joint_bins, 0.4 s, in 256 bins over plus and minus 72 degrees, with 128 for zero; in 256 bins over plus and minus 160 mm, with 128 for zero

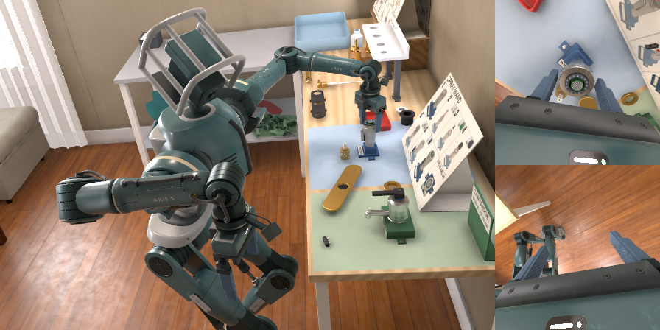R joints 16 124 -2 104 125 -97 10, 317 -450 327, 0 0 -100, 0 -100 0, 110. L joints 111 79 -114 90 -86 87 -119, 426 494 117, 0 0 -100, 77 -64 0, 66. Torso joints 304. Base. Camera 645 -1052 1023, -35 75 -55, 93 34 -13

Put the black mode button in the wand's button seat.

128 128 127 129 128 128 128 255 137 128 132 138 130 140 135 135 130 128 128 128
